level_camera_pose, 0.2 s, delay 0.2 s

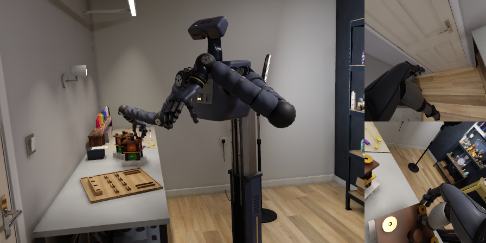R -314 445 2263, 1 100 1, 81 -1 59, 25, tips 16 27 124, 24 66 125, 6 67 124, -10 43 56, -22 42 51. L -13 189 1163, 0 100 0, 84 0 54, 96, tips 15 12 123, 21 -106 124, 4 -106 125, -13 -107 122, -28 -104 102. Base. Camera 625, -1 16 99, 100 6 0
R421611816501600501581499559025t500500500i500500500m500500500r500500500l500500500 L497547541500600500584500554096t500500500i500500500m500500500r500500500l500500500 B500500500

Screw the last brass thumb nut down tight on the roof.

R421611816501600501552499586029t500499500i500503500m500502501r500498504l500499503
